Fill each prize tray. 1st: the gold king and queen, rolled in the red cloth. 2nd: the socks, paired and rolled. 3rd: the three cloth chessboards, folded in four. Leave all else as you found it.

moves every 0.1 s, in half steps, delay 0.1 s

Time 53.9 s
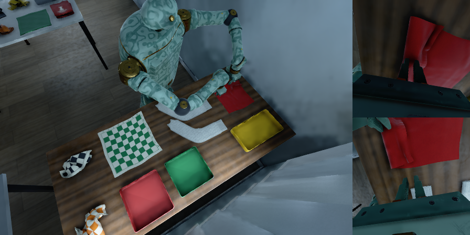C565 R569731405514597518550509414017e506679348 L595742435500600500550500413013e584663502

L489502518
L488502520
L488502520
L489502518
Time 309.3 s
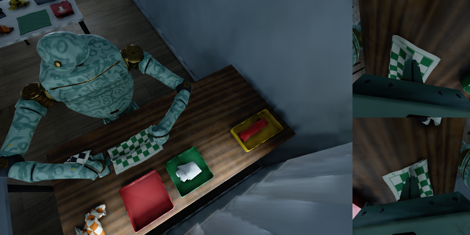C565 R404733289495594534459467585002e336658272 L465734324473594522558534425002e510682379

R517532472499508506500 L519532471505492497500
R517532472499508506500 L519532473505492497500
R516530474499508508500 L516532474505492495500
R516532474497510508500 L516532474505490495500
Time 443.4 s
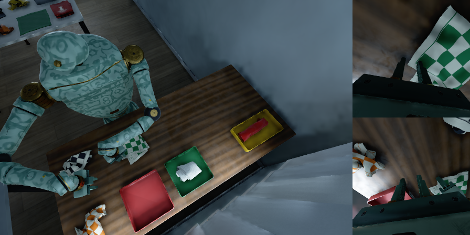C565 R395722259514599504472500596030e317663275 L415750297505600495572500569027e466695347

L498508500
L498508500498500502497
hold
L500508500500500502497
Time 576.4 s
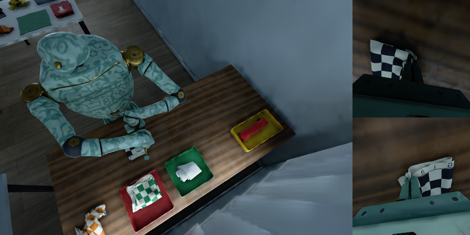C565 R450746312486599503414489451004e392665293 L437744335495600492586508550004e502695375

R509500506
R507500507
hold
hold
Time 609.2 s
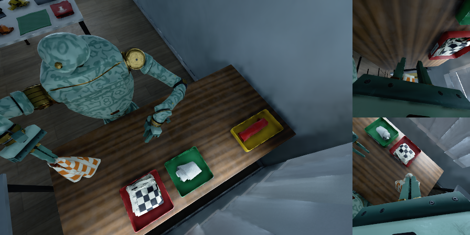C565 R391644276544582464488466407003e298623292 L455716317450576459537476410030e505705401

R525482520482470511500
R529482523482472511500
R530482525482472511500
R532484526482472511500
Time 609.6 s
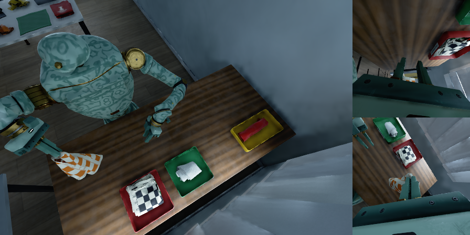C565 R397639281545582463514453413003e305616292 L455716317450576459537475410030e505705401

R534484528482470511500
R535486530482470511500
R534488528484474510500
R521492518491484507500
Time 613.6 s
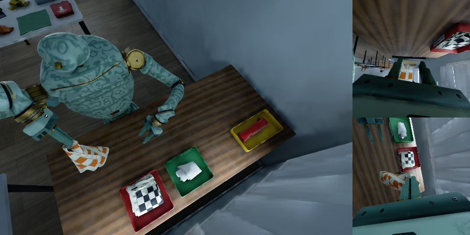C565 R406636289546580462541443429003e313610292 L450711316434559453548485414044e501710405

L481480495497492532500e469530513
L483480495497492532500
L485482495497492530500
L490488498499496518500
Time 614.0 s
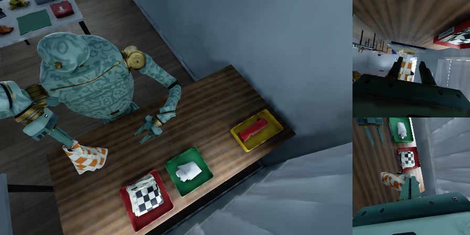C565 R406636289546580462541443429003e313610292 L446707314425539447556497417044e494717409

L496496499499498506500
hold
hold
L500498502
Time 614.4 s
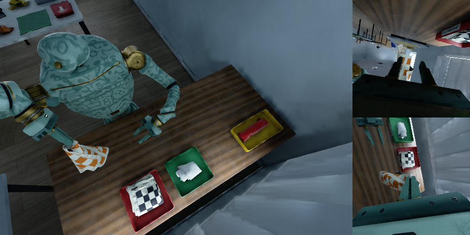C565 R406636289546580462541443429003e313610292 L445706314423534446558500418044e493718409

L498496500500500500476
R504498501498508500500 L489486492500498500500
R508498499498518500500e525492496 L481474483498494502500
R508500499500524500500 L477468480498492502500
R508500499500524500500 L475468480500490502500
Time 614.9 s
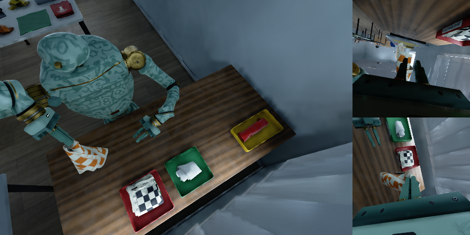C565 R408636288542580458535443426003e317609292 L443702311425533443560500420020e493718405

R508498499500522500500 L475468480498490502500
R508498501500522500500 L477466480498492502500
R508500499500524500500 L477466478498492502500
R510500500498524500500 L477468478498492502500e486504463
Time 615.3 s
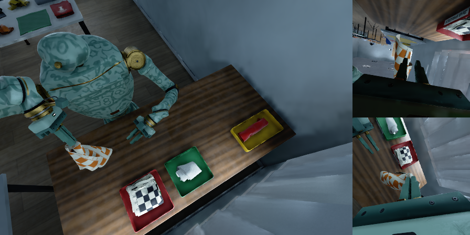C565 R409636288534580451521443421003e323604294 L438695307428532438565499424020e492718398

R508498501500522500500 L477468480498492502500
R508498501500522500500 L475466480500492502500
R508500499500524500500 L475466480498490502500
R508500499500524500500 L477468480498490502500
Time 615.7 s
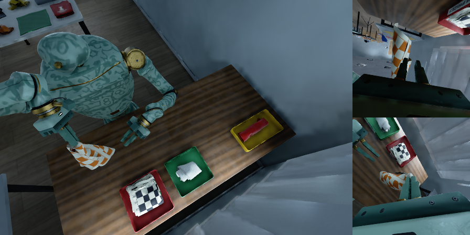C565 R411636288525580446507443418003e329600296 L432688302432531433570500429020e489718390

R508498501500522500500 L477468480498492502500
R508498501498522500500 L477468480498492502500
R508500501498524500500 L477468480500492502500
R508498501500522500500 L479470480500492502500
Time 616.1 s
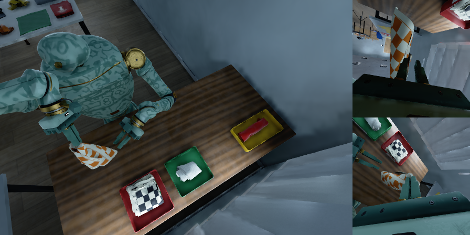C565 R413636288517580443494443418003e334598299 L428683298436529429574499433020e487717383

L486480487498494502500
R500498502500504500500 Le489504494
R498500502
hold
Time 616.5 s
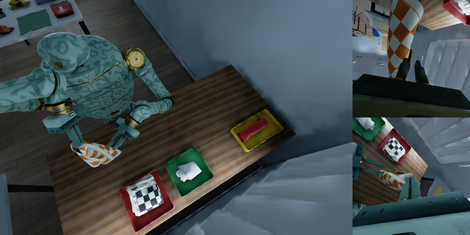C565 R414636288511580441486443419003e338596300 L425678295439528426577500436020e485716378

hold
hold
hold
hold
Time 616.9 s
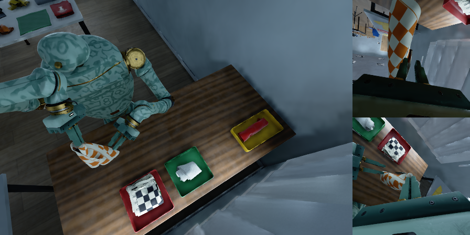C565 R414636288511580441486443419003e338596300 L425678295439527426577500436020e484716378

hold
hold
hold
hold
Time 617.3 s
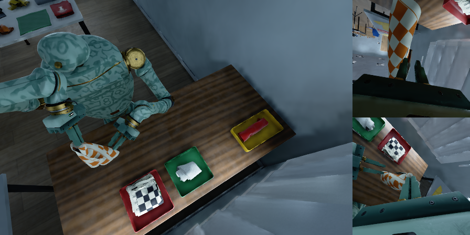C565 R414636288511580441486443419003e338596300 L425678295439527426577500436020e484716378

hold
hold
L498500498
L491506482
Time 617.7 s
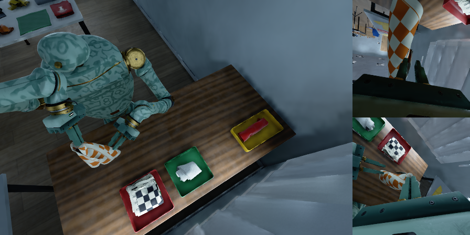C565 R414636288511580441486443419003e338596300 L425678295439527426577500436020e484716378

L479512466
L474514459
L474516461
L477514466e467506478
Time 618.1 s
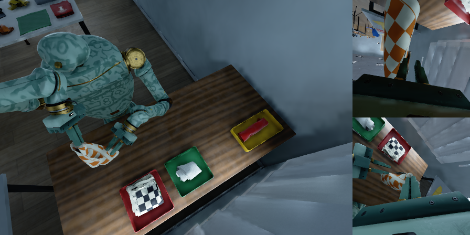C565 R414636288511580441486443419003e338596300 L421681287438527426577500436020e479717373

L478512472
L480510476
L481508481
L483506483
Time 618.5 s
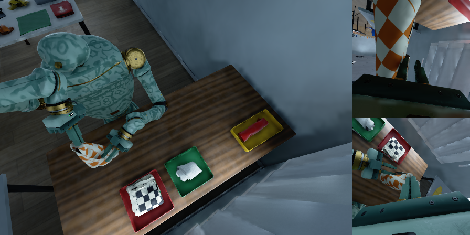C565 R414636288511580441486443419003e338596300 L416684281438527426577500436020e473717370

L484506485
L491502490
hold
hold
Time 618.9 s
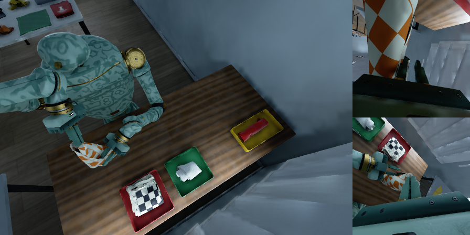C565 R414636288511580441486443419003e338596300 L414685278438527426577500436020e472717368

hold
hold
hold
hold
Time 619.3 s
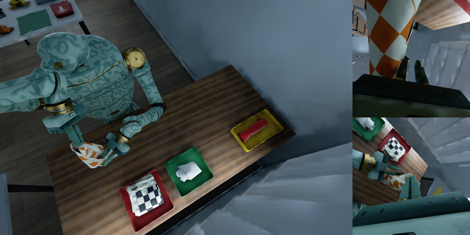C565 R414636288511580441486443419003e338596300 L414685278438527426577500436020e472717368

hold
hold
hold
hold
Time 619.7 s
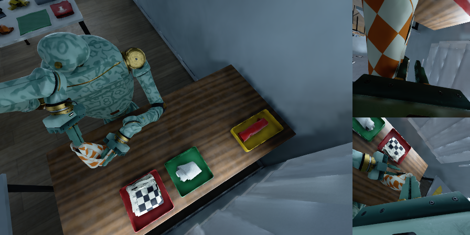C565 R414636288511580441486443419003e338596300 L414685278438527426577500436020e472717368

hold
hold
hold
hold
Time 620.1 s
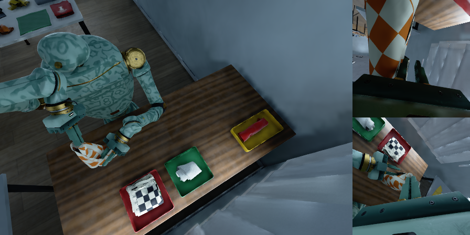C565 R414636288511580441486443419003e338596300 L414685279438527426577500436020e472717368

hold
hold
hold
hold
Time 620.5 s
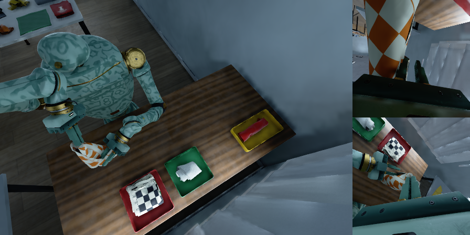C565 R414636288511580441486443419003e338596300 L414685278438527426577500436020e472717368

hold
L493500503500500500492
L491502505
L493502503500500500494
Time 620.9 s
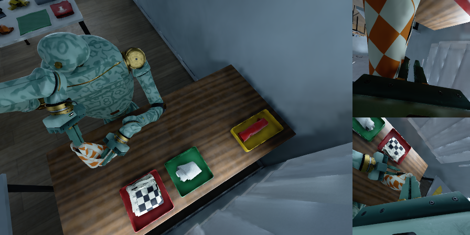C565 R414636288511580441486443419003e338596300 L413685279439527426577500436012e471718368

L496500501500500500495
L498498502500500500497
L500498502500500500497
hold
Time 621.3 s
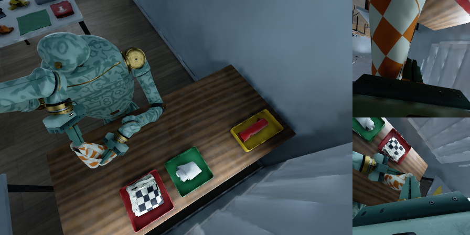C565 R414636288511580441486443419003e338596300 L413685279438527426577500436002e471718368

hold
hold
hold
hold
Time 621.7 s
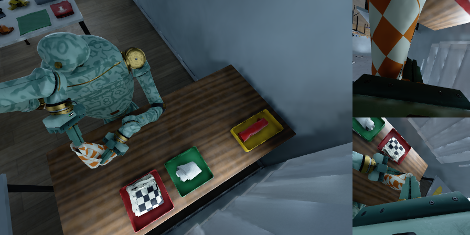C565 R414636288511580441486443419003e338596300 L413685279438527426577500436002e471718368

hold
hold
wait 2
R500498502500500500509
hold
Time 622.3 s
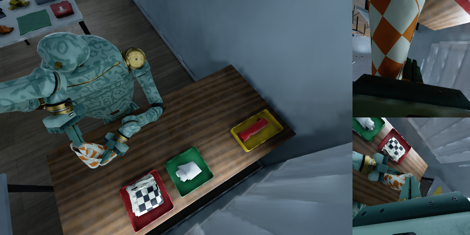C565 R414636288511580441486443419004e338596300 L413685279439527426577500436002e471718368

hold
hold
hold
hold
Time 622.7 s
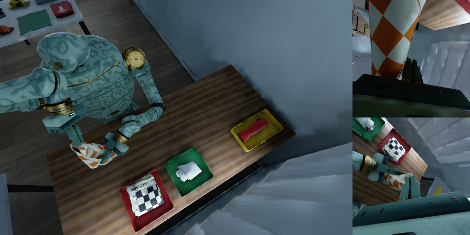C565 R414636288511580441486443419004e338596300 L413685279438527426577500436002e471718368

hold
hold
hold
hold
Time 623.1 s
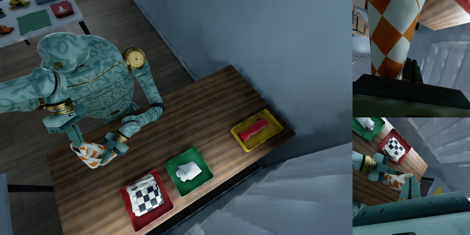C565 R414636288511580441486443419004e338596300 L413685279438527426577500436002e471718368

L507510507
L516520513500500498500
L522520514505504497500
L524518514509508493500
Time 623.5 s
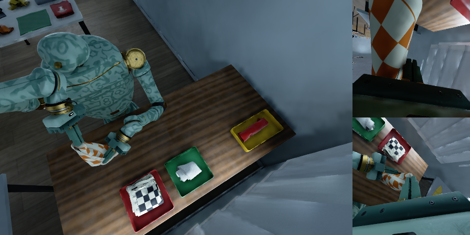C565 R414636288511580441486443419004e338596300 L416689281438529427576500435002e474718371

L528516517510510489500e536484504
L526512516510510489500
L516506511
hold
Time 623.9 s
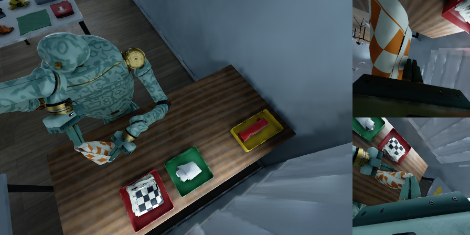C565 R414636288511580441486443419004e338596300 L421691284436537433572500431002e480715372

hold
hold
hold
hold
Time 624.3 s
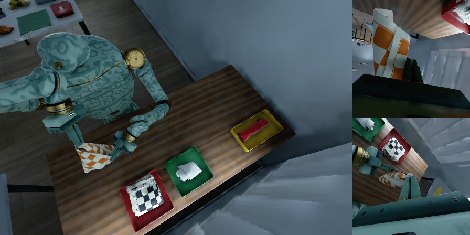C565 R414636288511580441486443419004e338596300 L421691284436537433572500431002e480715372

hold
hold
hold
hold
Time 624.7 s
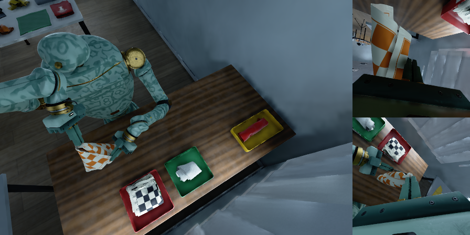C565 R414636288511580441486443419004e338596300 L421691284436537433572500431002e480715372

hold
hold
hold
hold
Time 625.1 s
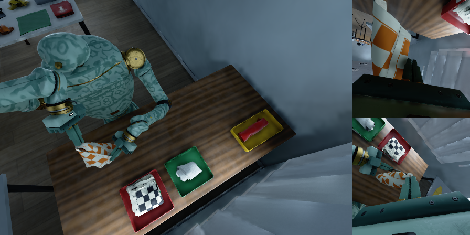C565 R414636288511580441486443419004e338596300 L421691284436537433572500431002e480715372

hold
hold
hold
hold
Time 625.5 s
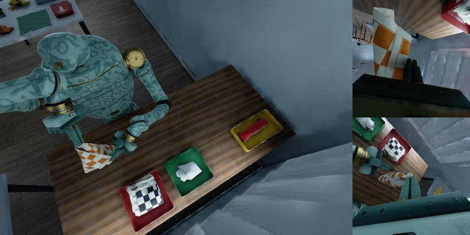C565 R414636288511580441486443419004e338596300 L421691284436537433572500431002e480715372

hold
hold
hold
hold
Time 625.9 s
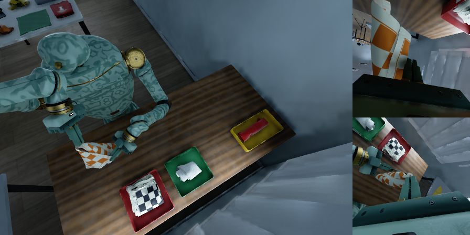C565 R414636288511580441486443419004e338596300 L421691284436537433572500431002e480715372

hold
hold
hold
hold
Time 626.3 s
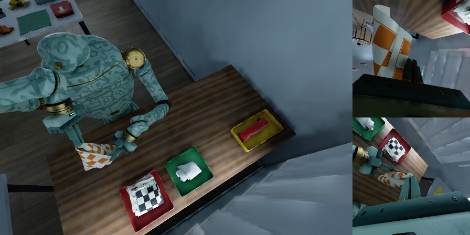C565 R414636288511580441486443419004e338596300 L421691284436537433572500431002e480715372

hold
hold
hold
hold
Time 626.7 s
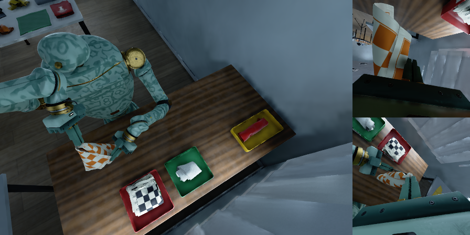C565 R414636288511580441486443419004e338596300 L421691284436537433572500431002e480715372

hold
hold
hold
hold
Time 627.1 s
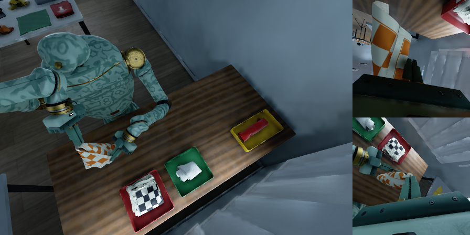C565 R414636288511580441486443419004e338596300 L421691284436537433572500431002e480715372

hold
hold
hold
hold
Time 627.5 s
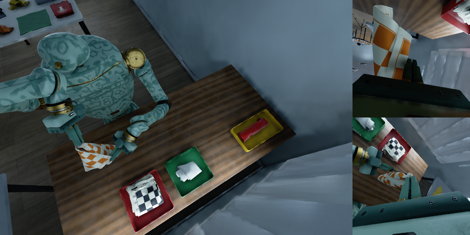C565 R414636288511580441486443419004e338596300 L421691284436537433572500431002e480715372

hold
hold
hold
hold
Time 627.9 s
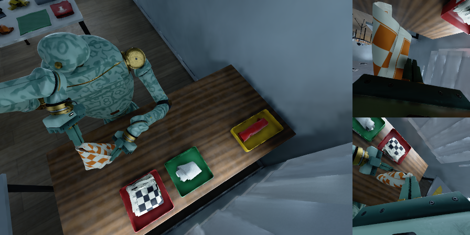C565 R414636288511580441486443419004e338596300 L421691284436537433572500431002e480715372

hold
hold
hold
hold
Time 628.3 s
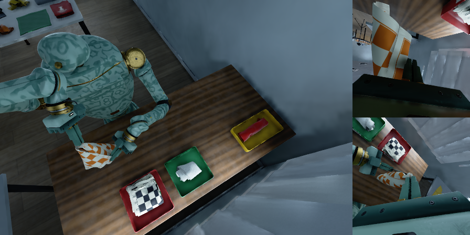C565 R414636288511580441486443419004e338596300 L421691284436537433572500431002e480715372

hold
hold
hold
hold
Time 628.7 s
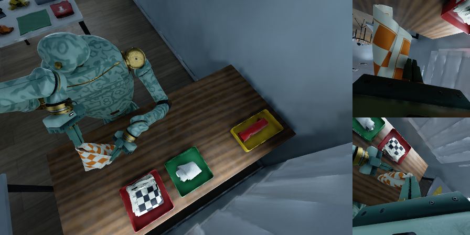C565 R414636288511580441486443419004e338596300 L421691284436537433572500431002e480715372

hold
L509506508503504496500
L520514514507508495500
L526516515507510493500
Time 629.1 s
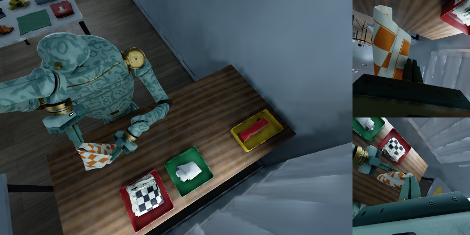C565 R414636288511580441486443419004e338596300 L422692285435539435571499429002e481715372

L526516515507510493500
L528514517507510493500
L528512517505508493500
L516508511503506494500
